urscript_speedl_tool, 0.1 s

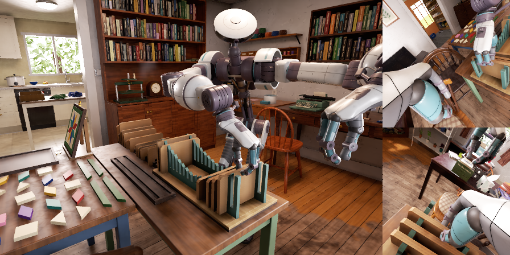R 171 331 705, -1 100 8, 62 7 -78, 8, tips 20 44 154, 30 73 154, 7 72 154. L 355 207 515, 0 100 0, 97 0 23, 17, tips 19 -40 153, 30 -78 155, 6 -78 155. Base. Camera 487, 0 26 97, 100 1 0

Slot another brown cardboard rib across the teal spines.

speedl(in_tool([0.000, 0.000, 0.000, 0.00, 0.00, 0.00]), a=5) # right
rq_move(227) # right
set_thumb([-0.023, -0.220, 0.018]) # right
set_index([0.005, 0.133, -0.003]) # right
set_middle([-0.001, 0.157, 0.021]) # right
speedl(in_tool([0.000, 0.000, 0.000, 0.00, 0.00, 0.00]), a=5) # left
rq_move(218) # left
set_thumb([0.000, 0.000, 0.000]) # left
set_index([0.000, 0.000, 0.000]) # left
set_middle([0.000, 0.000, 0.000]) # left
set_base([0.000, 0.000, 0.00])
